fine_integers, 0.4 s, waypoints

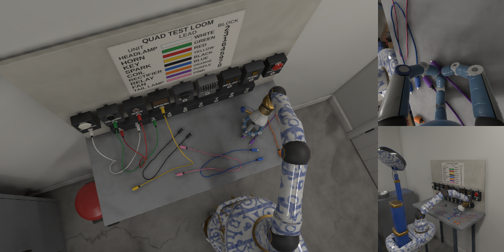R 522 -65 9, -33 55 -77, 39 -66 -64, 7, tips 0 -14 133, 9 5 133, -10 5 133. Base. Camera 256 315 1225, 30 -10 -95, -31 -95 0
52220,-6462,868,-23764,-6442,2391,735,0,-1388,13256,913,452,13295,-987,475,13310,0,0,0

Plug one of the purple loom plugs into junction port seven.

52167,-6374,4664,-23745,-6452,2387,0,0,-841,12984,379,231,12830,-300,165,12760,3,-13,0
